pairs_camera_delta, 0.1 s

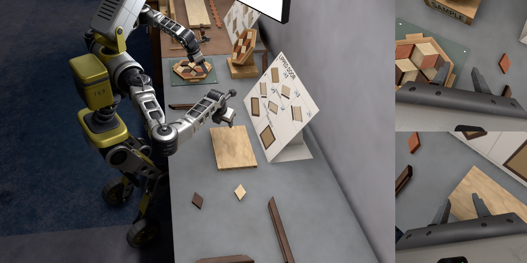R 114 -39 1460, 23 40 89, 85 36 -38, 51. L 34 -324 1751, 41 57 71, 28 66 -69, 51. Base. Camera 1897, 0 -73 -69

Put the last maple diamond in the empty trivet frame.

R: position x=+12 y=+37 z=-40 rotation rx=-0.2 ry=+0.5 rz=+0.5 | L: position x=+17 y=+18 z=-17 rotation rx=+0.0 ry=+2.0 rz=+1.4 | base forward=+0 left=+0 turn_left=+0.0
